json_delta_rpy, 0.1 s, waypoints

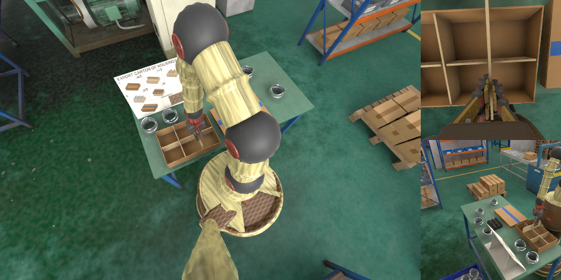R 386 -42 120, -1 0 -100, -24 -97 0, 4. Base. Camera 23 154 1020, 30 -24 -92, -62 -78 0

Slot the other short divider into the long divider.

{"arm": {"position": {"x": -0.2, "y": 0.1, "z": -10.4}, "rotation": {"roll": 0.2, "pitch": -0.4, "yaw": 0.1}, "grip": 0.00}}
